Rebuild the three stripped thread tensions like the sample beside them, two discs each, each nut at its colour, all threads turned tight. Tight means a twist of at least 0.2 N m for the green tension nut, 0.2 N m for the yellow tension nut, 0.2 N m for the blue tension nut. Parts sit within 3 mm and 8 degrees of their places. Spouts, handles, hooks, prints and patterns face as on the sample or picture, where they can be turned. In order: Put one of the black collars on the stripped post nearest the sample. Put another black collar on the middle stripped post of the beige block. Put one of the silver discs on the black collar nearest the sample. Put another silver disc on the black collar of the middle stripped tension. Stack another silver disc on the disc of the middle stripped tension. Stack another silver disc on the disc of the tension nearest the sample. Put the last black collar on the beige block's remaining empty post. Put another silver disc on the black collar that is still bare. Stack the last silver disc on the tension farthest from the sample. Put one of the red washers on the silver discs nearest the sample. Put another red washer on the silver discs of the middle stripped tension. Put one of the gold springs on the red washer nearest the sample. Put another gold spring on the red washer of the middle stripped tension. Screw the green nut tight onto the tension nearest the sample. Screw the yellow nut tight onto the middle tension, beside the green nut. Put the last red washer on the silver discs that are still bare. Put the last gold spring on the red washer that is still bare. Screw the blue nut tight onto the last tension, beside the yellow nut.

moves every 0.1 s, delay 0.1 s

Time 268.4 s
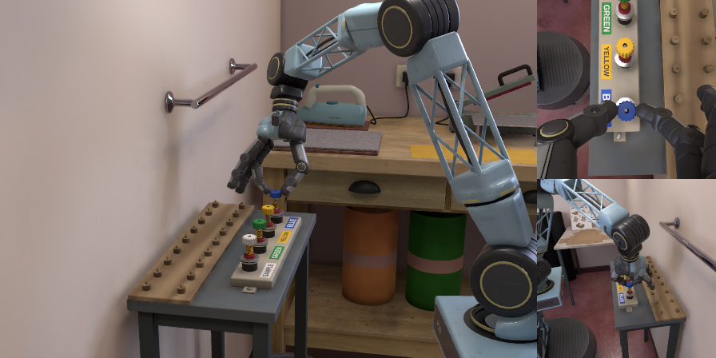C516 R504628664488590457403500526023t500476675i530596676m500522677r470594677e568528600

R500501500
R500503500
R501504500
R501504500500501500500
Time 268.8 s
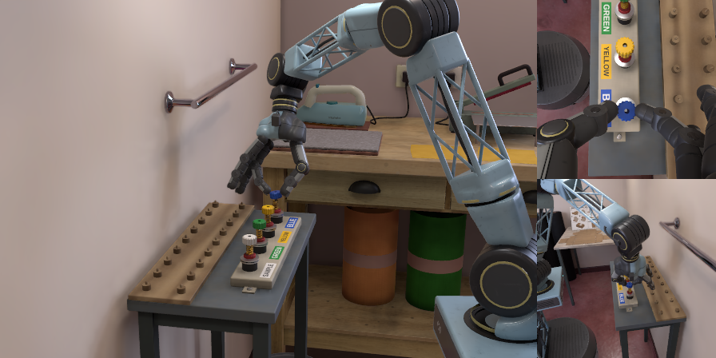C516 R504628664488590457403500526021t500477675i530596676m500521677r470594677e568528600

R501504500500508500500
R501503500500516500500
R502503499500524499500
R502503498500529499500
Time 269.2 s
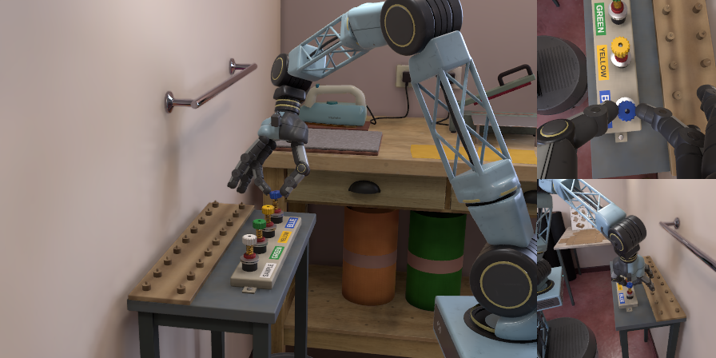C516 R504628664482589459408499539021t500477675i530596676m500522677r470594677e572526598

R503503498500532500500
R503503498500532500500
R502504498500526500500
R501504498500519500500
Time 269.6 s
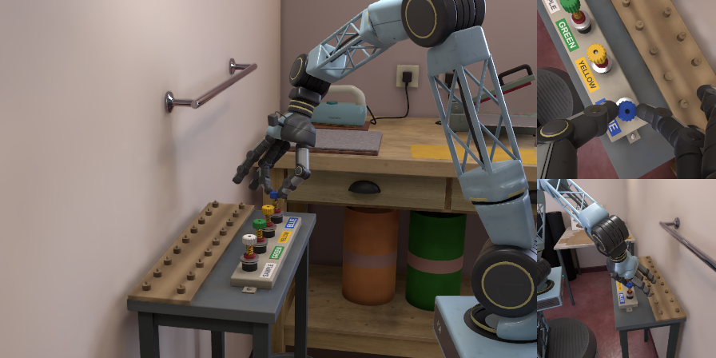C516 R504628664467589470433500574021t500478675i530596676m500522677r470594677e581522591

R501504499500510500500
R500503499500504499500
R500504499500501499500
hold
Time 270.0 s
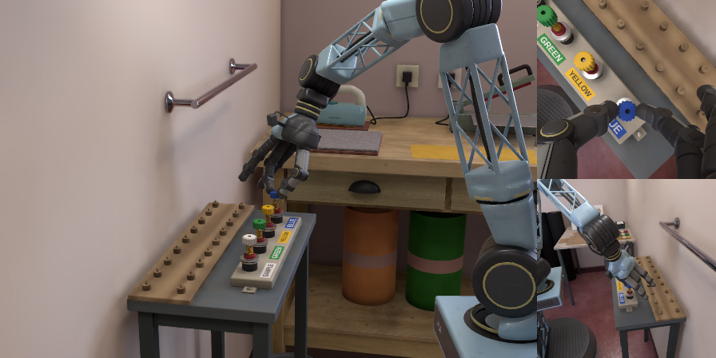C516 R504628664463589474443500582021t500478675i530596676m500522677r470594677e584521590

hold
R500504500500499500500t500504499m500493498
Rt500499500m500499500
R500503500500498499500m500501500
